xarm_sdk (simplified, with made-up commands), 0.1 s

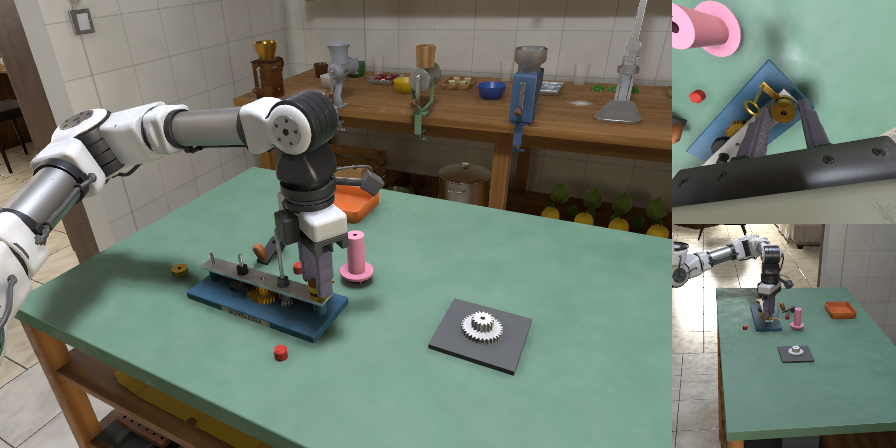R 560 -259 71, 1 1 -100, -66 -75 -1, 35. Base. Camera 51 -495 458, 82 33 -47, 34 -94 -6
arm.set_servo_cartesian([560.1, -258.8, 70.7, -179.6, -0.1, -41.3])
arm.set_gripper_position(268)
base.move(0.0, 0.0, 0.0)

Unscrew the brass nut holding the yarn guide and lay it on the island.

arm.set_servo_cartesian([559.9, -258.5, 71.0, -179.6, -0.1, -68.8])
base.move(-0.1, 0.1, 0.0)
